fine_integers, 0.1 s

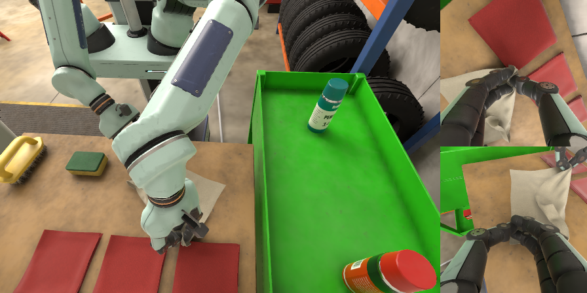R 524 199 829, 31 64 -70, 91 -42 1, 0, tips 0 -3 173, 15 4 177, -15 3 175. L 756 320 851, 13 -5 -99, 84 -52 14, 0, tips 0 3 176, 15 -11 180, -15 -14 174. Camera 872 433 1345, -60 -6 -80, -8 100 -2
52424,19942,82852,-21680,-13862,-9125,0,0,-318,17334,1517,360,17654,-1517,294,17549,75583,31989,85115,26447,14754,1382,0,0,289,17565,1517,-1115,17997,-1517,-1445,17388

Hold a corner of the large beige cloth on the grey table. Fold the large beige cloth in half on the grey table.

52197,19946,82030,-21708,-13894,-8996,0,0,1714,16090,1517,-1524,16658,-1517,-1488,16720,75623,32034,85081,26447,14759,1372,0,0,-2317,15924,1517,1857,16607,-1517,-866,17152
